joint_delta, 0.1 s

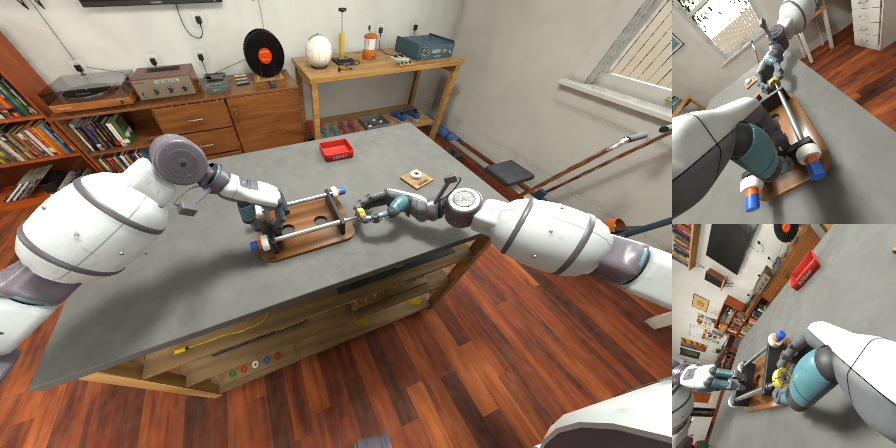R joints 50 68 -42 111 -46 29 -156, 622 -188 59, -18 97 -14, 94 13 -32, 32, tips 21 32 153, 34 85 154, 9 85 155. L joints 78 43 -49 114 82 -77 -25, 628 71 61, 0 0 -100, -14 99 0, 7, tips 22 -43 153, 30 -70 155, 6 -72 154. Torso joints 411. Camera 220 -17 519, 63 -14 -76, -22 -98 0

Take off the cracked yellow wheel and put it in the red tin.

R552504475486443528524485t500510498i500496499m500494499 L500500500500500499500493t502485495i499512496m500504498
